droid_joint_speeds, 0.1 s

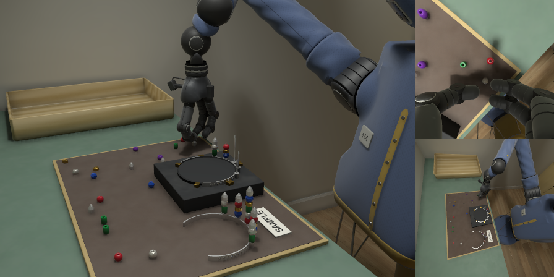R joints 142 46 -122 132 -73 31 -57, 550 -243 816, -1 1 -100, -68 -74 0, 17, tips 0 -20 158, 15 19 160, -15 19 160. Torso joints 335. Base. Camera 767 856 1262, -20 -91 -37, -98 22 0

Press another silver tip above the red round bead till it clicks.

[0.00, 0.00, 0.00, 0.00, 0.00, 0.00, 0.00, 0.89, 0.000, 0.000, 0.000, 0.000, 0.000, 0.000, 0.000, 0.000, 0.000, 0.000, 0.000, 0.000, 0.00]
